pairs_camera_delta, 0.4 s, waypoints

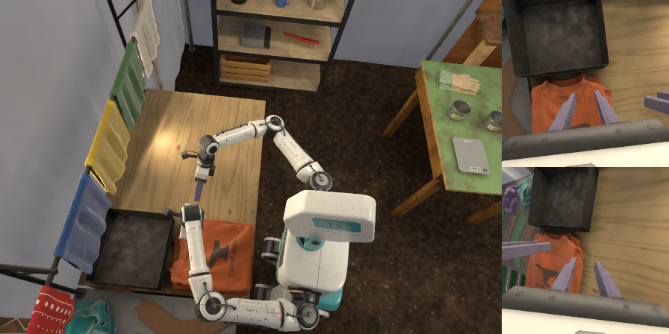R -226 116 1431, -25 78 58, 4 -59 81, 46. L -264 261 1358, -25 40 88, 7 -90 43, 46. Base. Camera 2304, 6 -45 -89

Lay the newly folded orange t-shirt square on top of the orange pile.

R: position x=+9 y=-19 z=+45 rotation rx=-7.9 ry=-0.7 rz=-0.2 grip=+5 | L: position x=+16 y=-27 z=+83 rotation rx=-4.8 ry=+0.5 rz=-0.2 | base forward=+0 left=+0 turn_left=+0.0
